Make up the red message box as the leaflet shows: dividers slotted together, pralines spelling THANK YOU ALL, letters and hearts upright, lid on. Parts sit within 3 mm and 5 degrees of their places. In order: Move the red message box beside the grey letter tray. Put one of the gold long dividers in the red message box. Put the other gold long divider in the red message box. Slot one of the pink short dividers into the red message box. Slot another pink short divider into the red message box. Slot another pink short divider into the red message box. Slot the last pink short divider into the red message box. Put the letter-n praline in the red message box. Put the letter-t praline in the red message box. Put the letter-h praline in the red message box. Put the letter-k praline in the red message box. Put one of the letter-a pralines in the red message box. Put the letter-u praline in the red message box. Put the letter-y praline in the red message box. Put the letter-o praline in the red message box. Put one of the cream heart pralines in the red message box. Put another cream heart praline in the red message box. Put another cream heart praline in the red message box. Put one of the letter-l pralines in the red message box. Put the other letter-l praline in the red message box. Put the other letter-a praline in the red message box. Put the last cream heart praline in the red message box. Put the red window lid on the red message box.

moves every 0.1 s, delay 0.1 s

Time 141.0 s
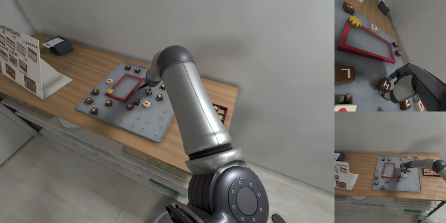C552 R477645399499600503466497594013t513521604i513558605m506537560r492534553e506553324 E454552

R502472498500501500500m500500498r500501498
R503477498
hold
R501496499
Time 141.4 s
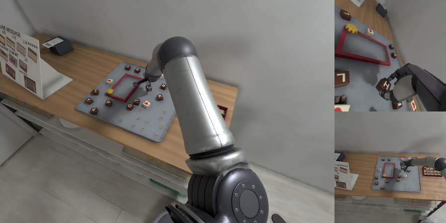C552 R477637399499600503467497594013t513521604i512558605m506537557r492534551e507547322 E454552

hold
hold
R508493495501503501500
R520488491503506501500
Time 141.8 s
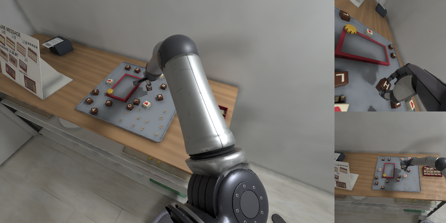C552 R478637399499600503467497594013t513521604i512558605m506537557r492535551e507546322 E454552

R536489486504512501500
R550493482505516501500
R560497478506519501500
R564499477507520501500
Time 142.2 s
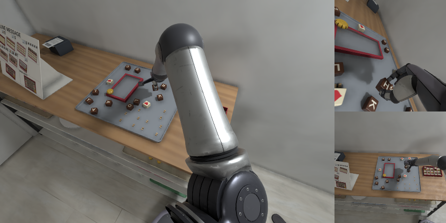C552 R491633395498600509482491598013t513521604i512558605m506537557r492535551e508536318 E454552

R565499476507521500500
R566500476506522499500
R565499477506522499500
R564499477506521498500
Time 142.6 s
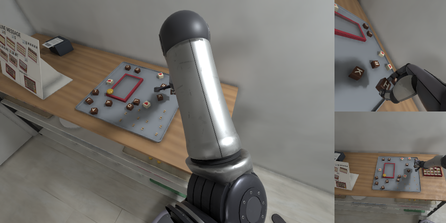C552 R512633388500599516505484599013t513521604i512558605m506537557r492535551e509533316 E454552

R559499479506519498500
R552501481505517498500
R541504485504514498500
R531508488503511498500
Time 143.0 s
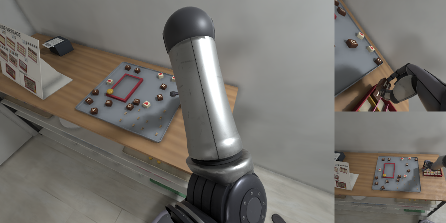C552 R534633380506597523529476593013t513521604i512558605m506537557r492535551e511532316 E454552

R520510492502507499500
R513510494502505499500
R507507497
R504504498
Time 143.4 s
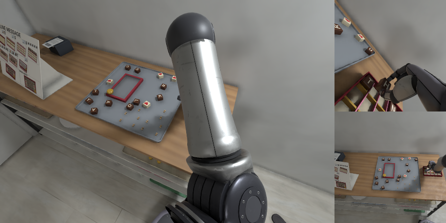C552 R544637377510596525538473588013t513521604i512558605m506537557r492535551e512535318 E454552

hold
hold
hold
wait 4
R498504498502500499500
